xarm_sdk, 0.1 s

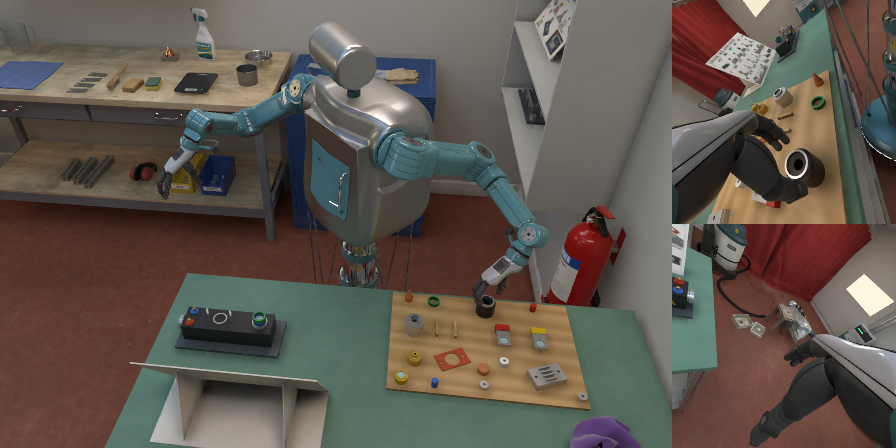R 472 -315 249, 0 0 -100, 100 0 0, 96, tips 15 -12 123, 21 106 124, 4 106 125. L -121 472 81, 0 0 -100, -100 9 0, 59, tips 15 -10 124, 24 -84 125, 6 -84 125. Base. Camera 866 1157 1283, -43 -64 -64, -83 56 -1
right.set_servo_cartesian([471.7, -314.9, 249.1, -180.0, 0.0, 90.0])
right.set_gripper_position(850)
right.move_thumb(15.0, -12.0, 123.1)
right.move_index(21.2, 105.6, 124.3)
right.move_middle(4.0, 106.3, 125.3)
left.set_servo_cartesian([-121.1, 472.5, 80.8, 180.0, 0.2, -95.4])
left.set_gripper_position(521)
left.move_thumb(14.8, -10.0, 124.3)
left.move_index(24.2, -83.8, 125.0)
left.move_middle(6.0, -83.9, 125.1)
base.move(0.0, 0.0, 0.0)

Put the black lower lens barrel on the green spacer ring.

right.set_servo_cartesian([471.7, -314.8, 249.2, -180.0, 0.0, 90.0])
left.set_servo_cartesian([-120.6, 472.1, 58.2, 179.9, 0.3, -95.3])
left.set_gripper_position(524)
left.move_thumb(14.8, -9.8, 124.3)
left.move_index(24.3, -84.0, 125.0)
left.move_middle(6.0, -84.0, 125.1)
base.move(-0.3, 0.0, 0.0)
